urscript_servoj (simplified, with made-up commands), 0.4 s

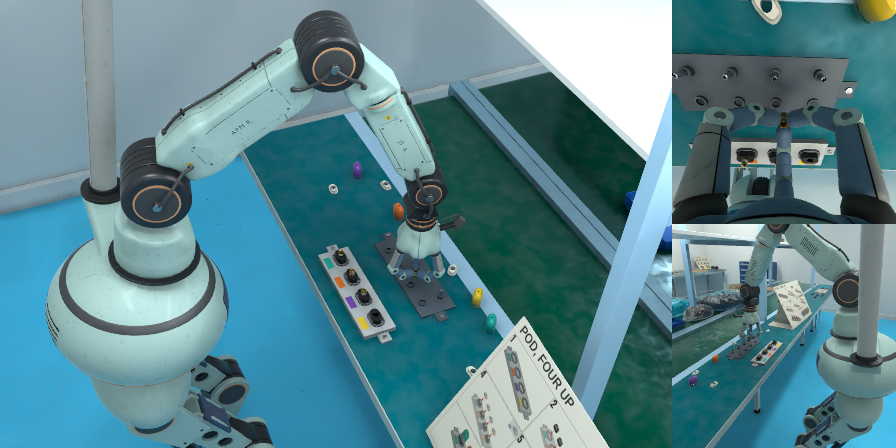R joints 12 40 107 4 25 103, 449 -99 48, 0 0 -100, -47 -88 0, 8, tips 0 -12 132, 10 6 132, -10 6 132. Torso joints 274. Base. Camera -189 -1161 1348, 29 67 -69, 92 -39 1
servoj([0.2047, 0.6929, 1.8685, 0.0753, 0.4417, 1.7950])
rq_move(241)
set_thumb([0.000, -0.012, 0.132])
set_index([0.010, 0.006, 0.132])
set_middle([-0.010, 0.006, 0.132])
set_torso([0.274])
set_base([0.000, 0.000, 0.0000])

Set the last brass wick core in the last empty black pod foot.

servoj([0.3202, 0.6098, 2.0904, 0.1532, 0.3132, 1.6021])
rq_move(246)
set_index([0.009, 0.005, 0.131])
set_middle([-0.008, 0.005, 0.131])
set_base([0.000, 0.000, -0.0002])
